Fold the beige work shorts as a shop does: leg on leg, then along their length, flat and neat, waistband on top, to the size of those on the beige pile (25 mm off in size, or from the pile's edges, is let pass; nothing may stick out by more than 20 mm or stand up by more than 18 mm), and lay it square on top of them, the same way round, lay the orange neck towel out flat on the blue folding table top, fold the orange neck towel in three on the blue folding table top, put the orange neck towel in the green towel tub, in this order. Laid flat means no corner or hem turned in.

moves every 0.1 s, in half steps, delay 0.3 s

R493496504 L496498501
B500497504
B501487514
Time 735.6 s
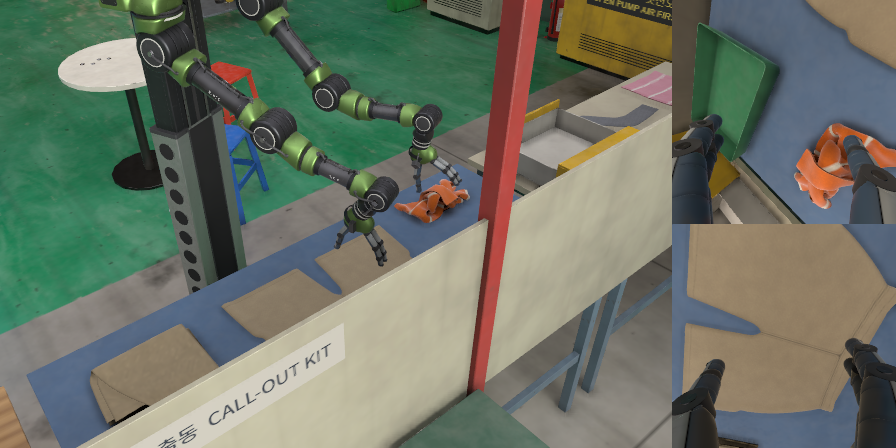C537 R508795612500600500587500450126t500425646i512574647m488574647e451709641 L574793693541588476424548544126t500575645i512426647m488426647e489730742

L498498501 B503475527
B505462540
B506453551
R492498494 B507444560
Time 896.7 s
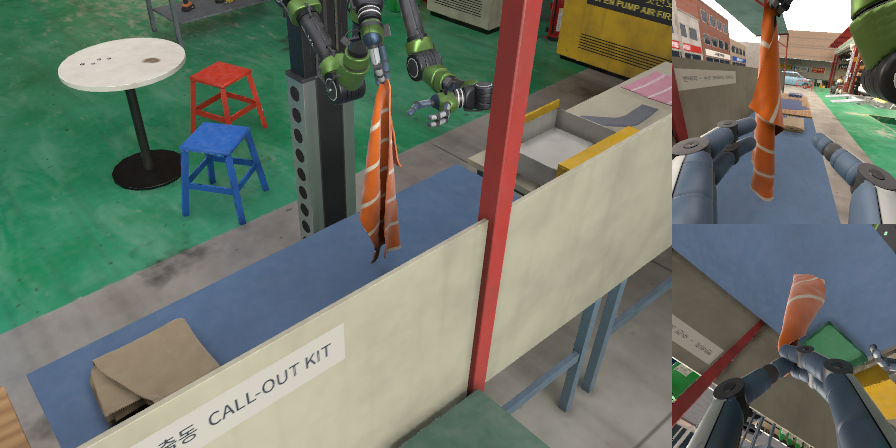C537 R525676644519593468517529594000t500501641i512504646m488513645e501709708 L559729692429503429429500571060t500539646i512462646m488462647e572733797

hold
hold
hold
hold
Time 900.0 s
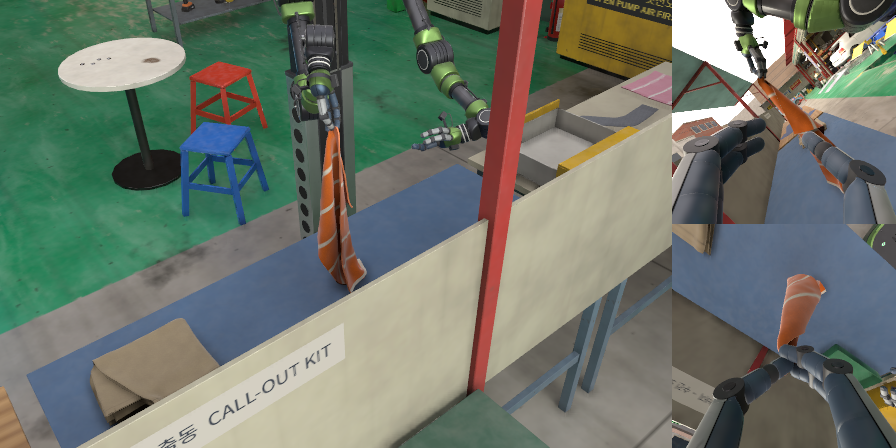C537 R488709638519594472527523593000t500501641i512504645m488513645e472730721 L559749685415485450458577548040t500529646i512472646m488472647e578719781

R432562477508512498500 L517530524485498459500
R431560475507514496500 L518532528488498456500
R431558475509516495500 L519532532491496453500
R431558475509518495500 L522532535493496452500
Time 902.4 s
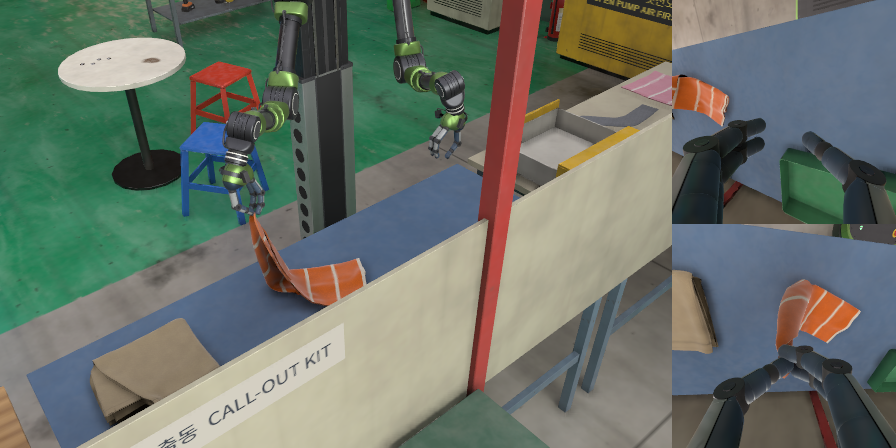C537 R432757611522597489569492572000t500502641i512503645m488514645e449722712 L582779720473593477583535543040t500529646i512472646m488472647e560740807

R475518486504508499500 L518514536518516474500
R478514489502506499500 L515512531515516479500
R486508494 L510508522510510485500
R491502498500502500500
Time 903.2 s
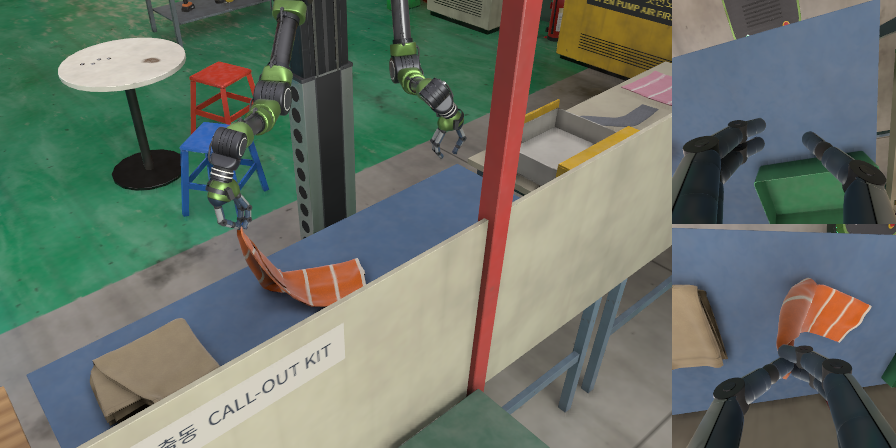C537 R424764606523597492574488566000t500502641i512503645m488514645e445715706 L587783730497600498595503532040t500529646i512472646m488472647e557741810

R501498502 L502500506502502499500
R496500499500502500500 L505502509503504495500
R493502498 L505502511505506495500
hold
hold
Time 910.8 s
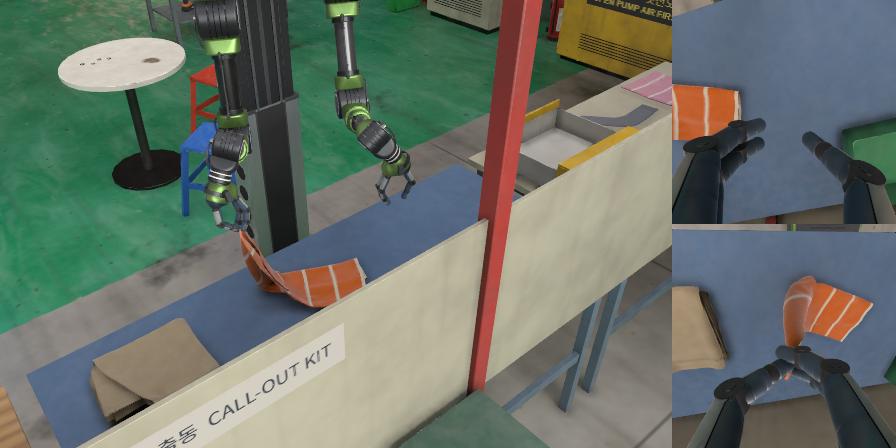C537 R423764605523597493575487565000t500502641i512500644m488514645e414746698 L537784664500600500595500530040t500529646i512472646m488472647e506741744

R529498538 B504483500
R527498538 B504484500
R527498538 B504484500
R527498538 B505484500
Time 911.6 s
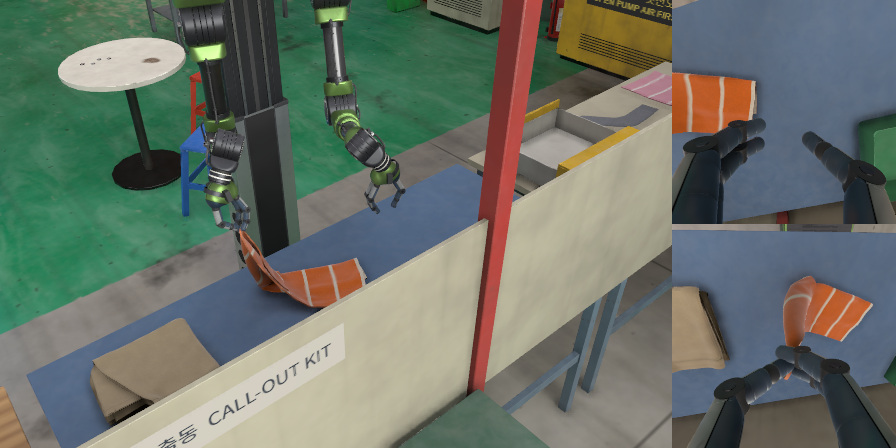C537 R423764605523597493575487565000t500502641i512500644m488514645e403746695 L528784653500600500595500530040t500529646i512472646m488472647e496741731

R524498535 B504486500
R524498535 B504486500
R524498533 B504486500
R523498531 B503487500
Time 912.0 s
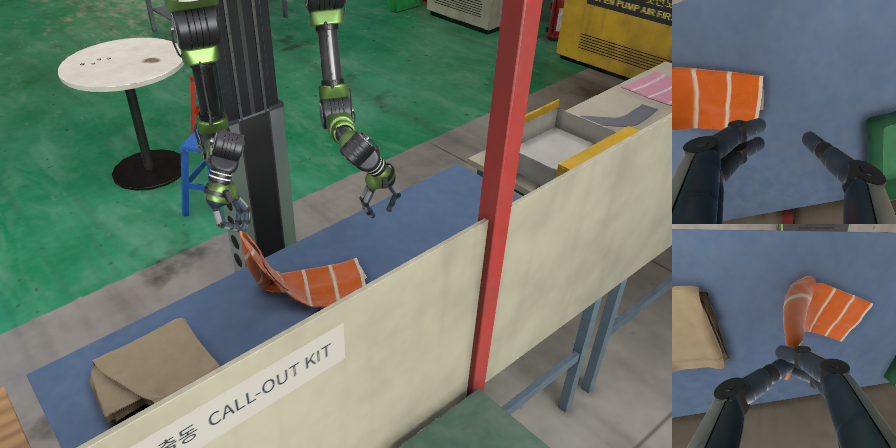C537 R423764605523597493575487565000t500502641i512500644m488514645e397746693 L524784647500600500595500530040t500529646i512472646m488472647e492741726

R521500532 B503487500
R521498532 B504487500
R521498530 B504487500
R522498527 B503488500
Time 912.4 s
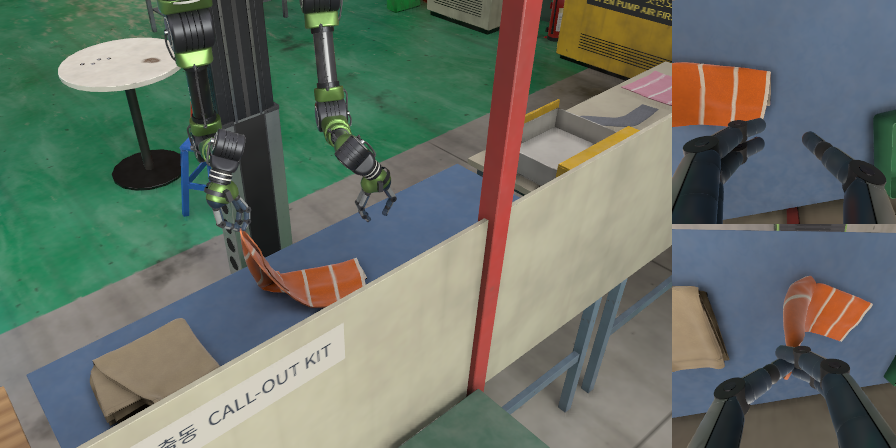C537 R423764605523597493575487565000t500502641i512500644m488514645e392746692 L520784643500600500595500530040t500529646i512472646m488472647e488741722

R519498526 B503489500
R518498528 B503489500
R518498526 B503489500
R518498526 B503490500
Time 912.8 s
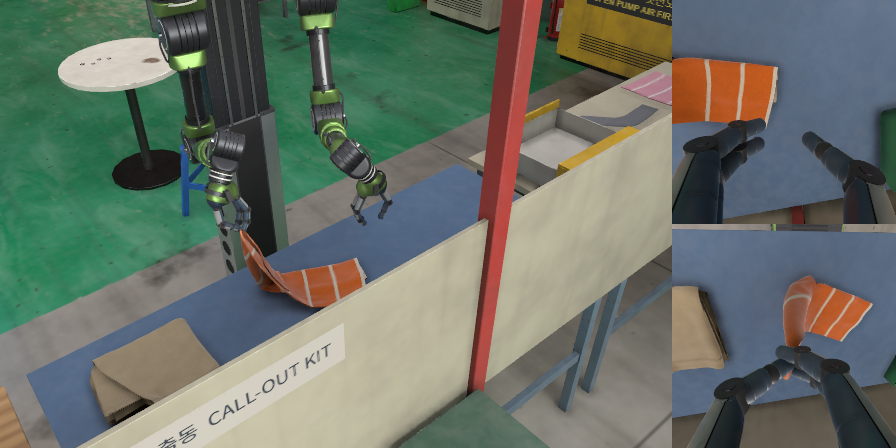C537 R423764605523597493575487565000t500502641i512500644m488514645e388746689 L517784639500600500595500530040t500529646i512472646m488472647e485741717

R517498524 B503491500
R516498522 B502491500
R516498522 B502491500
R514498521 B502491500
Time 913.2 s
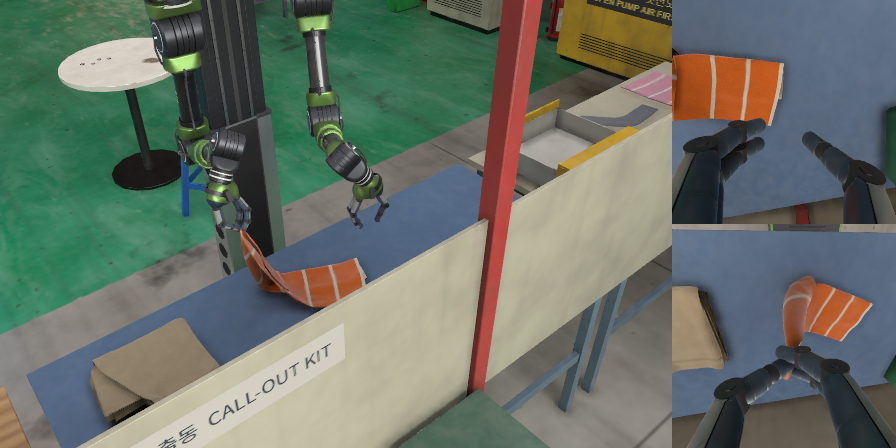C537 R424764605523597493575487565000t500502641i512500644m488514645e384745688 L515784636500600500595500530040t500529646i512472646m488472647e483741715

R512500522 B502492500
R511500518 B502493500
R511500518 B502493500
R513498517 B502493500
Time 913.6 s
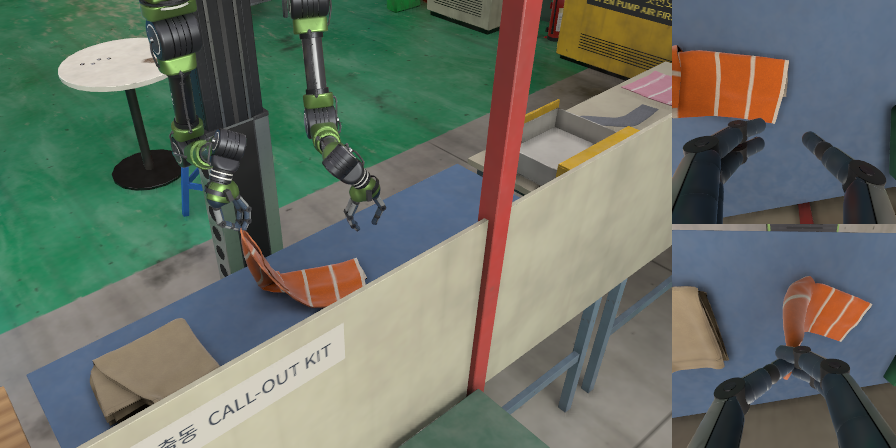C537 R424764605523597493575487565000t500502641i512500644m488514645e380745685 L512784632500600500595500530040t500529646i512472646m488472647e480741711

R511498516 B502494500
R508498514 B502495500
R508498514 B501495500
R508498514 B501495500
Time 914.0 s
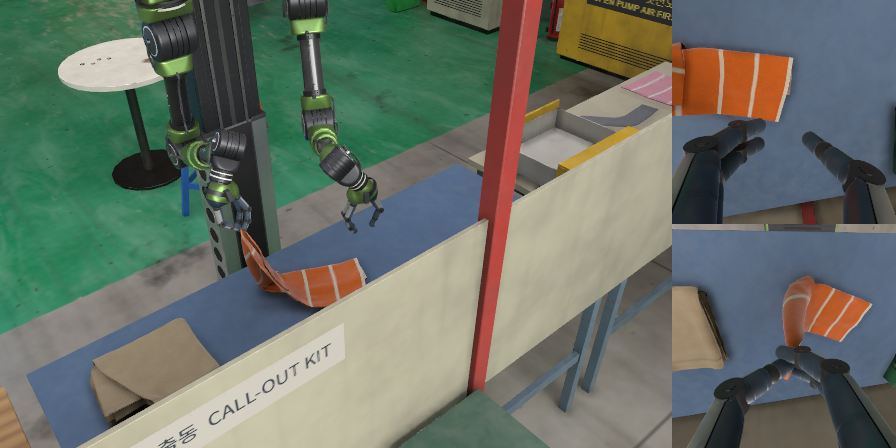C537 R424764605523597493575487565000t500502641i512500644m488514645e377745683 L510784630500600500595500530040t500529646i512472646m488472647e478741709

R508498512 B501496500
R505498511 B501497500
R506498509 B501497500
R505498509
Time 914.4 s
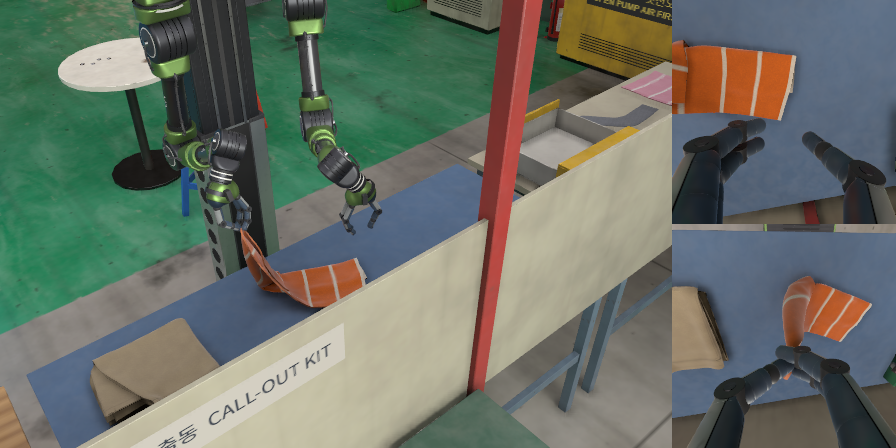C537 R424764605523597493575487565000t500502641i512500644m488514645e375745682 L509784628500600500595500530040t500529646i512472646m488472647e477741707

B500498500
R502500506
R502498506
hold
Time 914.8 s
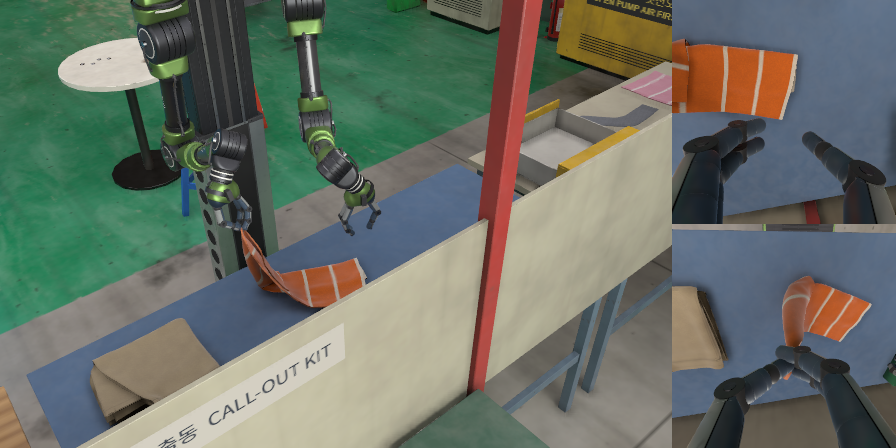C537 R424764605523597493575487565000t500502641i512500644m488514645e374745681 L509784627500600500595500530040t500529646i512472646m488472647e477741706

R501498504
hold
hold
hold
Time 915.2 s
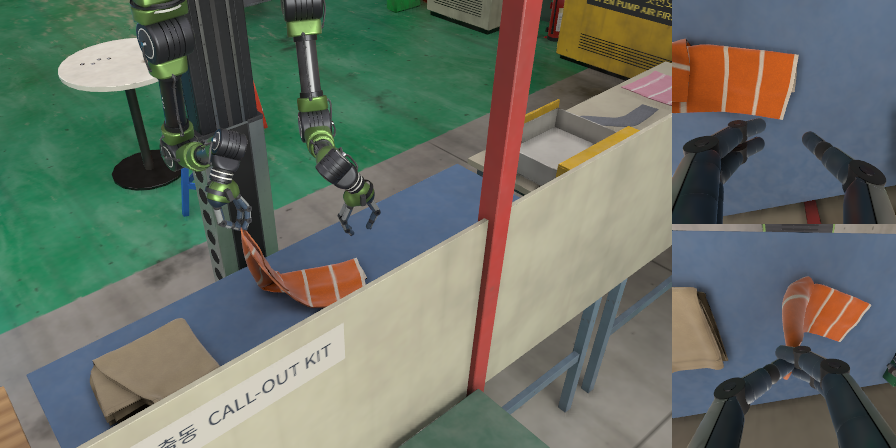C537 R424764606523597493575487565000t500502641i512500644m488514645e374745681 L508784628500600500595500530040t500529646i512472646m488472647e476741706

hold
R499504502 L499504502
R499518502e500518500 L499518502e500518500
R499538502e500536500 L499538502e500536500
R501554502e500552500 L501554502e500552500
R501558502e500556500 L501560502e500556500
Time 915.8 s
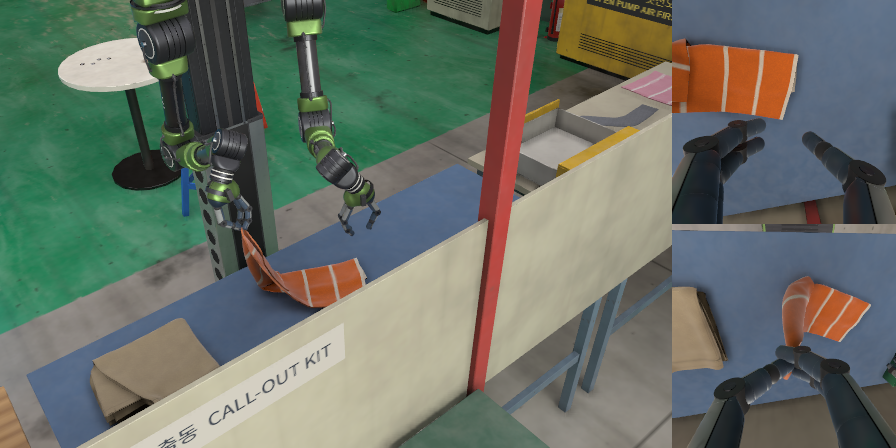C537 R424764606523597493575487565000t500502641i512500644m488514645e374745681 L508784627500600500595500530040t500529646i512472646m488472647e476741706

R501554502e501556498 L501554502e500556500
R499540502e503550495 L499540502e501548498
hold
hold
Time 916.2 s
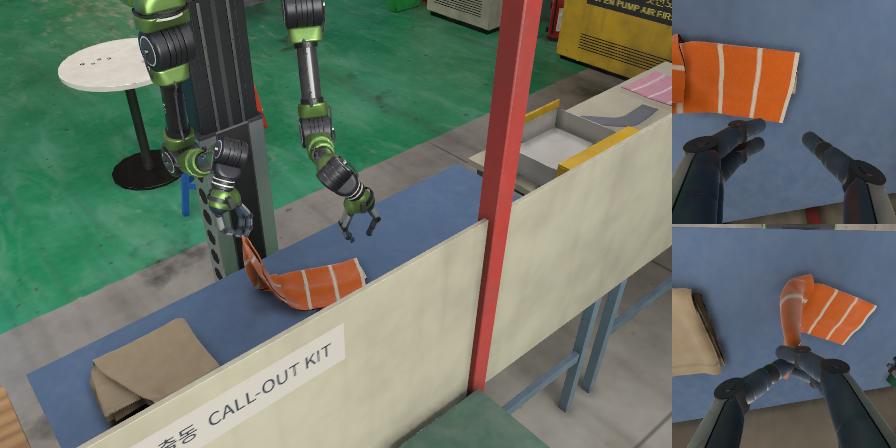C537 R424773606523597493575487565000t500502641i512500644m488514645e374754681 L509792627500600500595500530040t500529646i512472646m488472647e476750706

L501500502
hold
hold
hold
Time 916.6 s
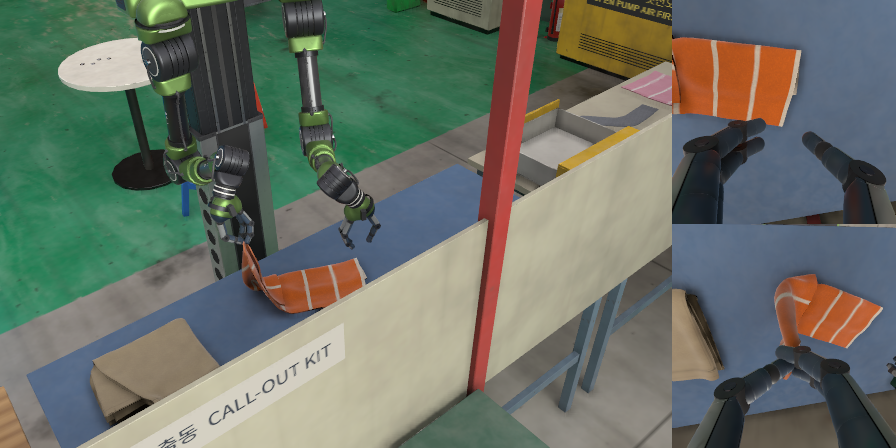C537 R424776606523597493575487565000t500502641i512500644m488514645e374758681 L508796628500600500595500530040t500529646i512472646m488472647e476753706

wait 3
L499512498500502500500
L498524492501504502500
R501498502 L498542484499506502500
L498556478499508504500
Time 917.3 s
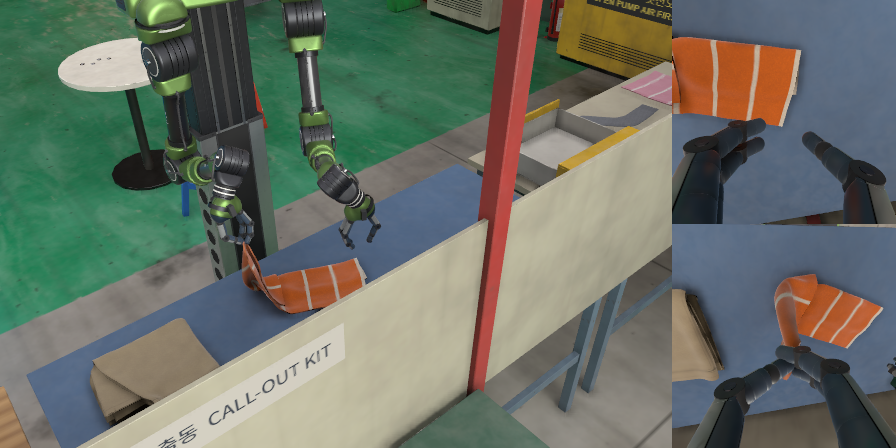C537 R424777606523597493575487565000t500502641i512500644m488514645e374758681 L509797627500600500595500530040t500529646i512472646m488472647e476753706

L499572473497512505500
L500582471497514505500
L499586473497516505500
L500584477497516505500
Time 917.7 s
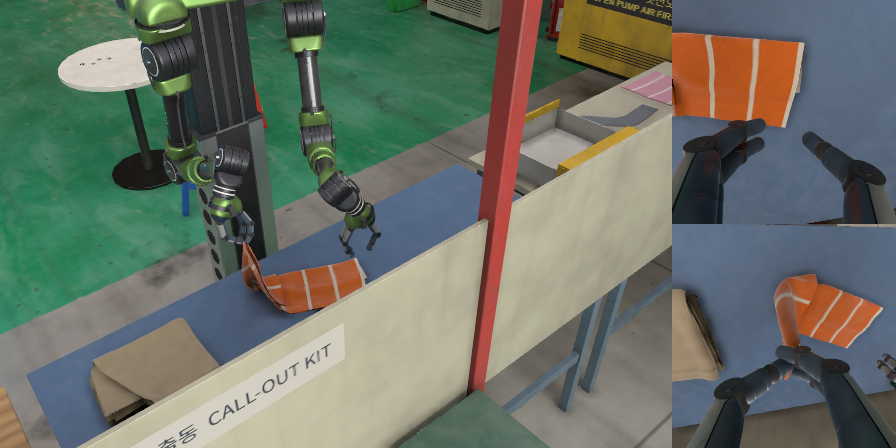C537 R424776606523597493575487565000t500502641i512500644m488514645e374758681 L508803625498600500596502527040t500529646i512472646m488472647e477753705

L499580482497514505500
L499576488497510505500
L498570492
L498566494498504501500
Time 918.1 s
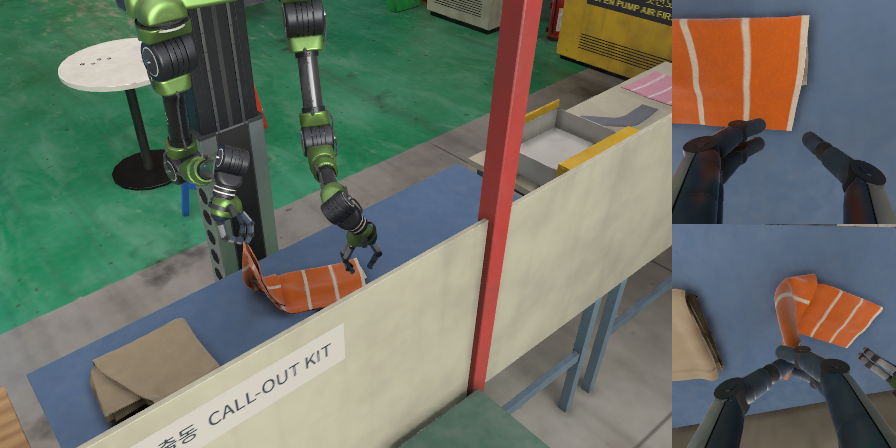C537 R424776606523597493575487565000t500502641i512500644m488514645e374758681 L508818620495600500598505517040t500529646i512472646m488472647e478751701

L499558498
L499548498
L500536500
L501526502
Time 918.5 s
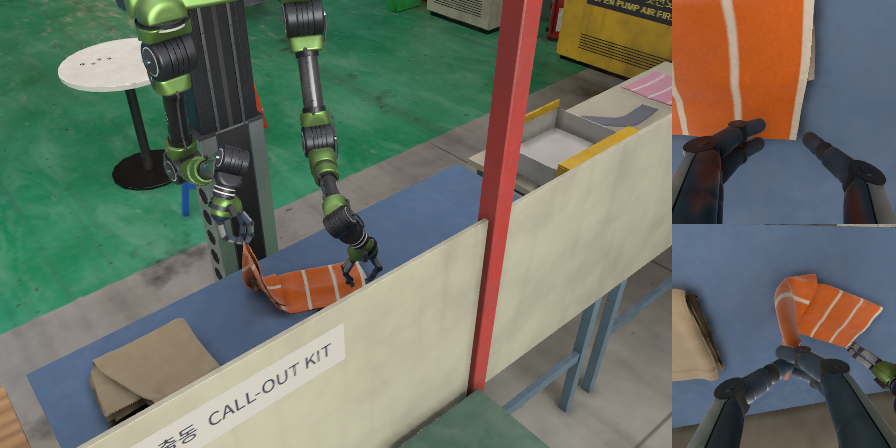C537 R424776606523597493575487565000t500502641i512500644m488514645e374758681 L508830618494600500599506514040t500529646i512472646m488472647e478750698

hold
hold
hold
hold
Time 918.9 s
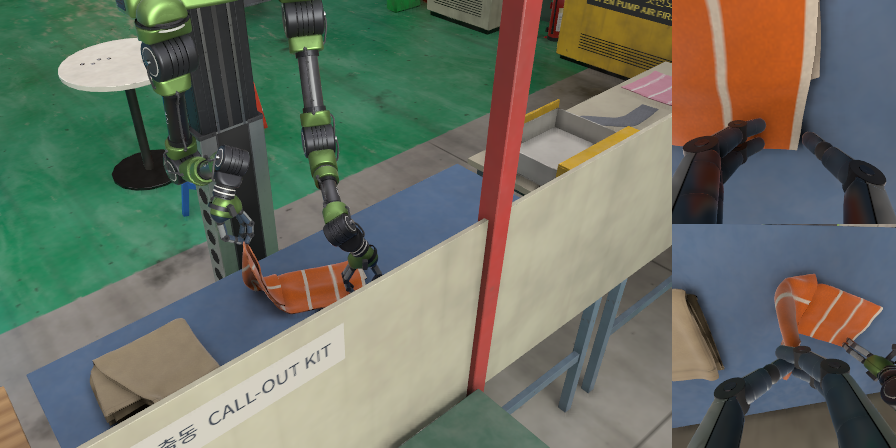C537 R424777606523597493575487565000t500502641i512500644m488514645e374758681 L508835618494600499599506514040t500529646i512472646m488472647e479749696

L498502501
L498504501
L498508501
L499508502
L499510502
L499508502
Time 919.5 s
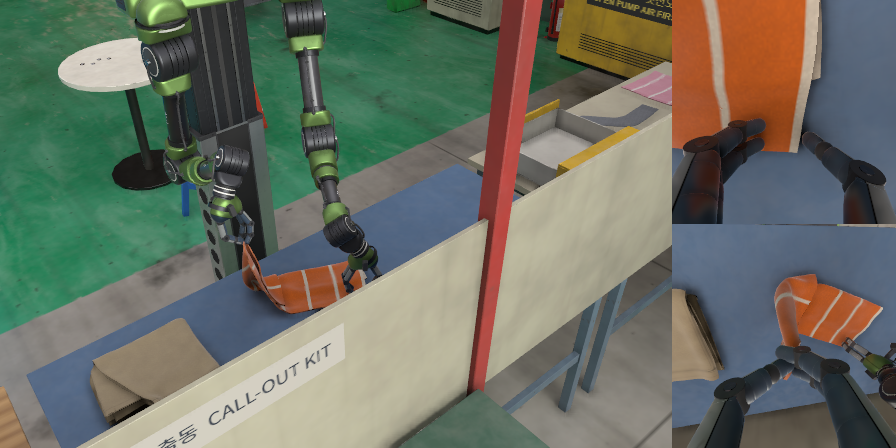C537 R424777606523597493575487565000t500502641i512500644m488514645e374758681 L508835618494600499599506514040t500529646i512472646m488472647e479749696

L501508502
L501510502
L501510502
L499512502t500501500
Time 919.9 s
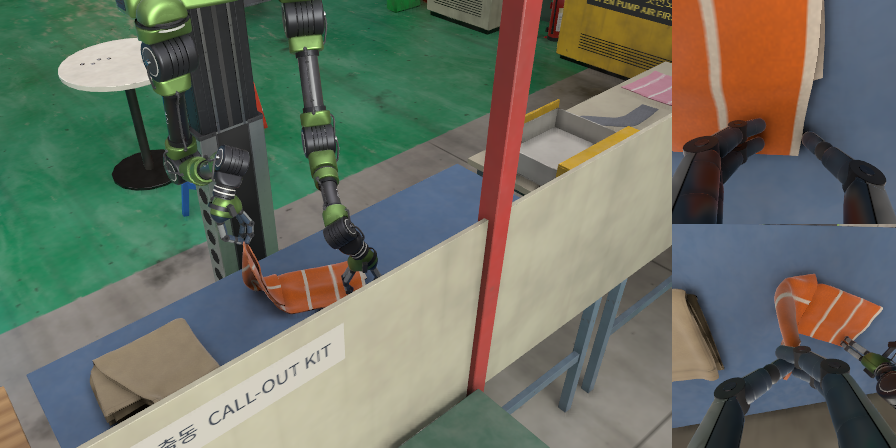C537 R424776606523597493575487565000t500502641i512500644m488515645e374758681 L508837618494600499599506514040t500529646i512472646m488472647e479748695

L499510502m500501500
L499508502t500502500
L499506502
hold
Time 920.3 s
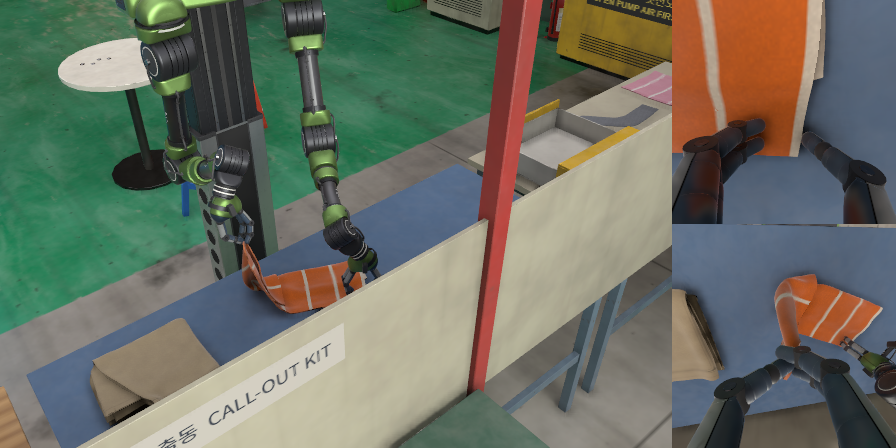C537 R424776606523597493575487565000t500502641i512500644m488515645e374757681 L508837618495600499599505514039t500528645i512472646m488472647e479748694

Lt500502501
hold
Li500500501
hold
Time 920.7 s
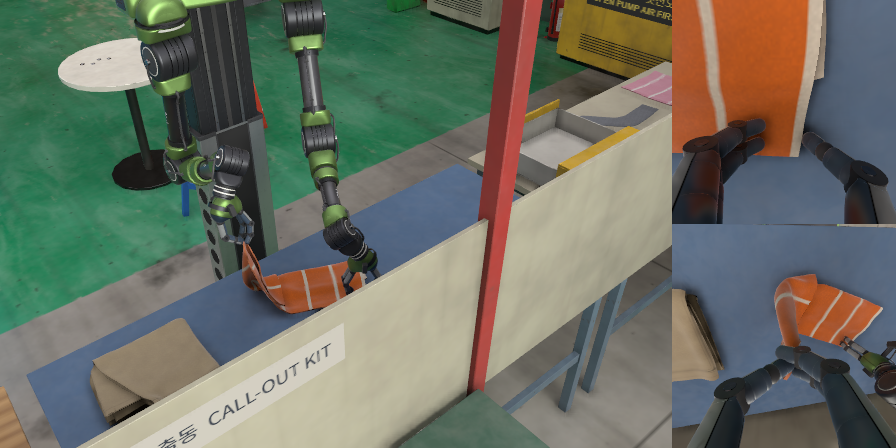C537 R424776606523597493575487565000t500502641i512500644m488515645e374758681 L508837618494600499599506514039t500529645i512472646m488472647e479748694

Lt500502501
hold
Lt500497501i500505500m500504500
Lt500496500m500505500
Lt500495500i500506500m500505500
L499506504t500495500i500506500m500505500
Lt500495500i500505500m500505500
Lt500495500i500506500m500505500
Lt500495500i500505500m500505500
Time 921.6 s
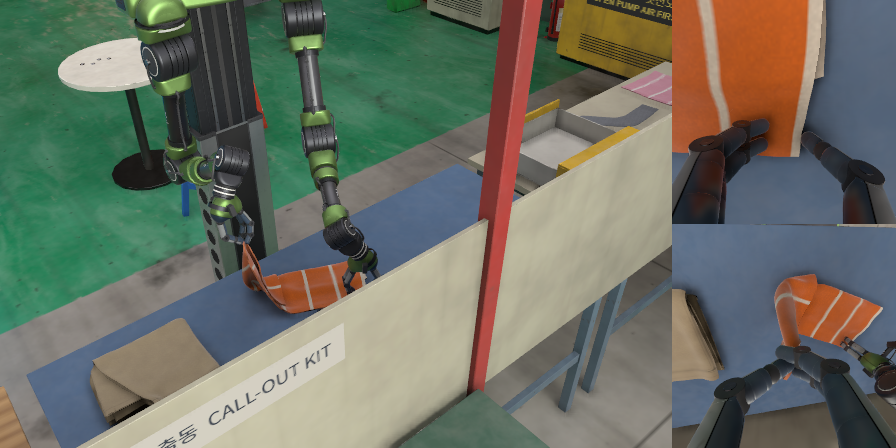C537 R424776606523597493575487565000t500502641i512500644m488515645e374758681 L508837618494600499599506514032t500526645i512477647m488477647e479748694

Lt500495500i500505500m500505500
Lt500495500i500505500m500505500
Lt500495500i500505500m500505500
L501508504t500495500i500505500m500505500
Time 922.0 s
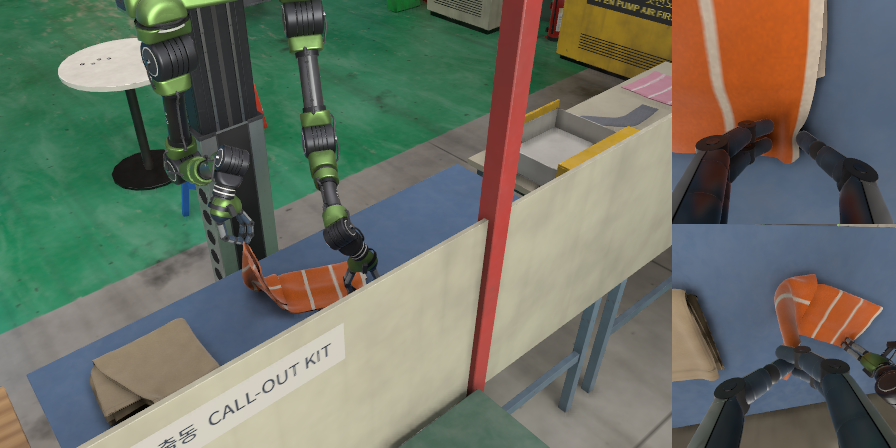C537 R424776606523597493575487565000t500502641i512500644m488515645e374758681 L508837617494600499599506514021t500520645i512482647m488482646e479748694

Lt500495500i500505500m500505500
Lt500495500i500505500m500504500
L502506506t500495500i500504500m500504500
Lt500495500i500504500m500505500
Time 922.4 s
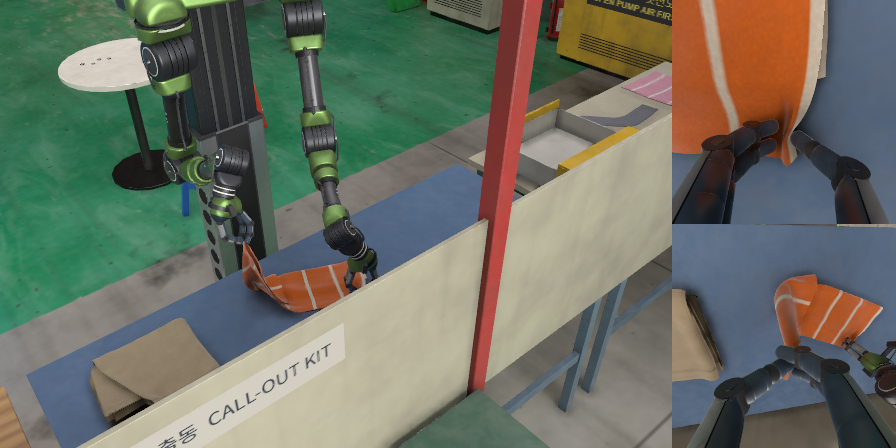C537 R424776606523597493575487565000t500502641i512500644m488515645e374758681 L508837617494600499599506514010t500514645i512487646m488487646e479748694

Lt500494499i500505500
L500508506t500493499m500505500
Lt500497499i500501500m500501500
Lt500485492i500511495m500511495
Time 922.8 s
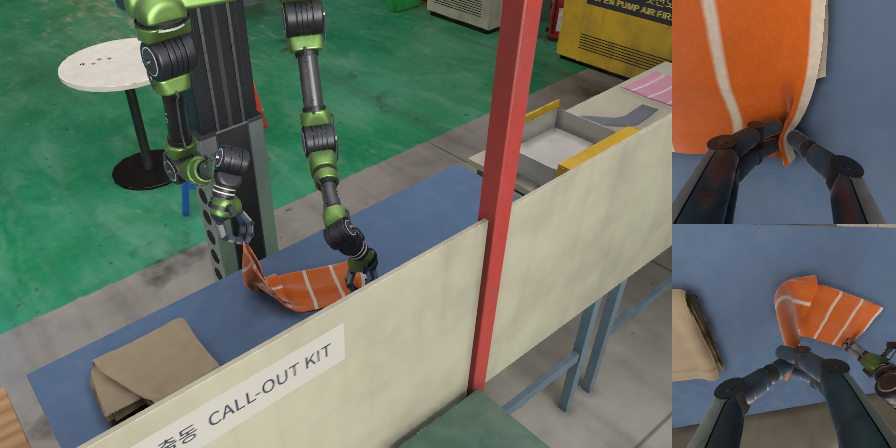C537 R424776606523597493575487565000t500502641i512500644m488515645e374758681 L508837617494600499599506514004t500511646i512490647m488490647e479748694

L500508506t500473484i500520490m500521489
L500506506t500466477i500527485m500528485
Lt500468478m500526486
L499506504t500469479i500525487
hold
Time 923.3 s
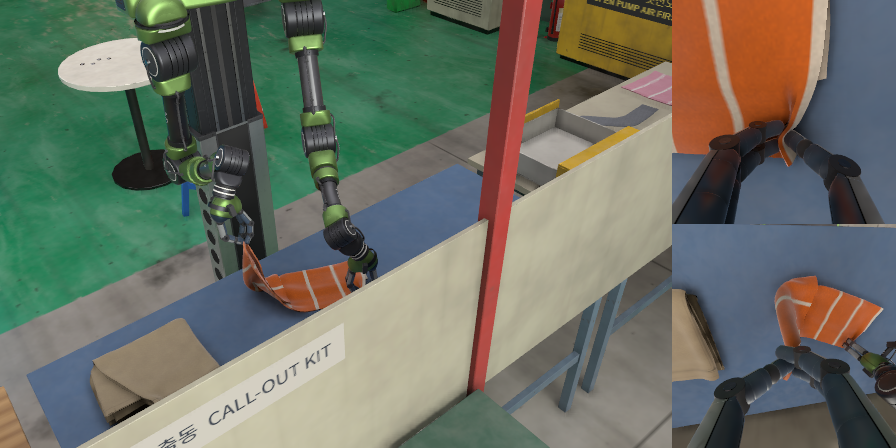C537 R424777606523597493575487565000t500502641i512500644m488515645e374758681 L508838617494600499599506514000t500507645i512493646m488492646e479748694

L499508504
hold
hold
L499506504
hold
hold
hold
L499508504
hold
hold
L499506504
hold
hold
hold
L499508504
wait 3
R501498502499500498500 L500500506499500502500
R499498502501498496500 L500494506497500503500
R499496504500498494500 L500486508495500504500
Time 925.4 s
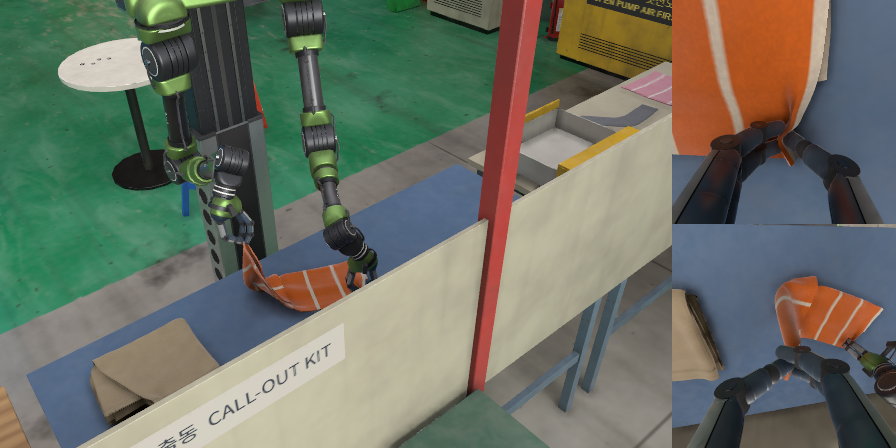C537 R424776606523597493575487565000t500502641i512500644m488515645e374758681 L508838617494600499599506514000t500507644i512493645m488493645e479748694

R497494505500496492500 L502478508493500504500
R495492505499496490500 L503468510489498507500
R495492505501496489500 L503462510488498508500
R495492505503496487500 L501456512486498508500
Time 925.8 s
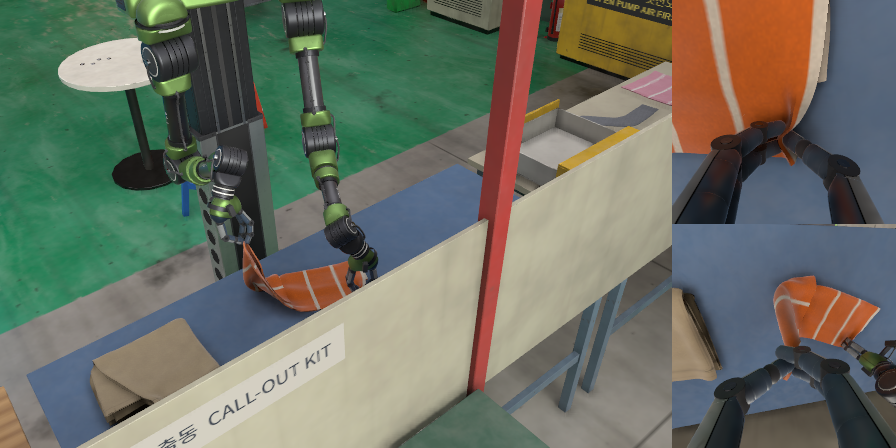C537 R424776606526596493574485566000t500502641i512500644m488515645e374758681 L508837618492600497599508514000t500506644i512493645m488493645e479749696

R495492505502494485500 L502452514484498509500
R495492505502492483500 L503448518482500511500
R494492508501492481500m500479490 L503444520481498514500
R494490508503492481500 L504440524481498514500
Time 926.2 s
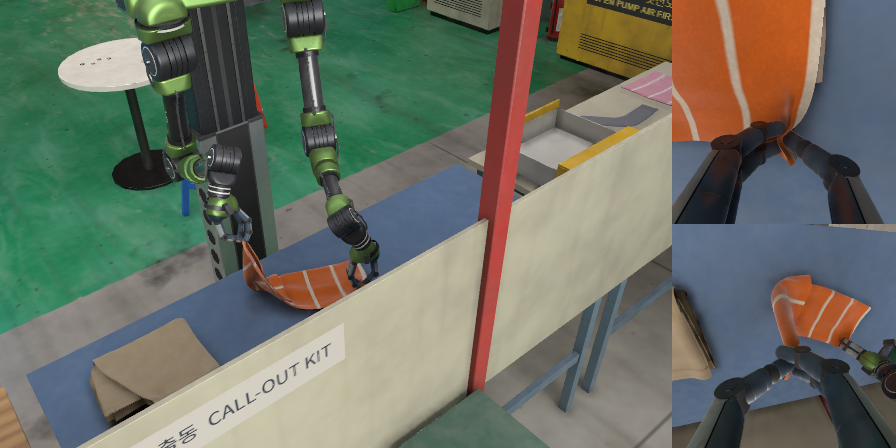C537 R423775606533594495571479567000t500502641i512500644m488515645e373757684 L508830619488599489598513514000t500506644i512493645m488493645e478753705

R494488508502492479500 L503438526479498514500
R494488508502492479500 L504438530479498514500
R494490508502492479500 L504438530479500514500
R493490506502492479500 L505438532479498514500
